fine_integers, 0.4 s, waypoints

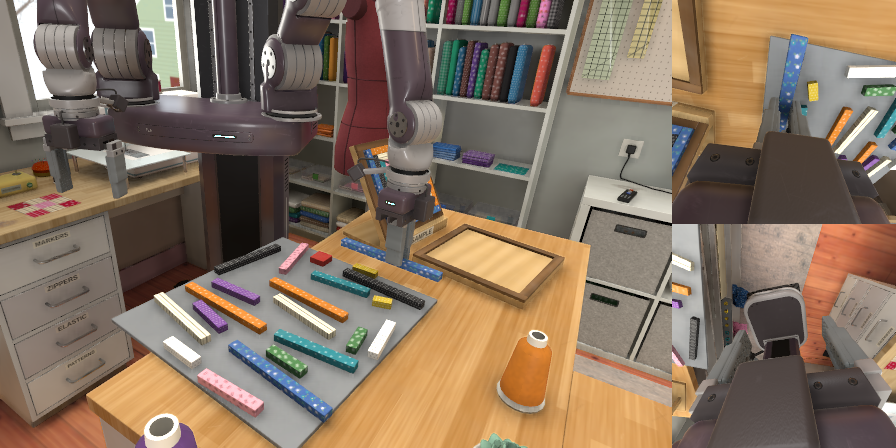R 331 -104 861, 0 0 -100, 0 -100 0, 94. L 312 435 788, 1 0 -100, 88 -47 1, 15. Base. Camera 967 407 1130, -90 -11 -41, -15 99 5
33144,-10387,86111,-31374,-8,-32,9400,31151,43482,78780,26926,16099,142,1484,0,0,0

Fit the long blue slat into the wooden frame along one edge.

33162,-10383,86109,-31381,-3,-52,9400,21405,56612,79586,27530,15551,438,0,-20,3,-2
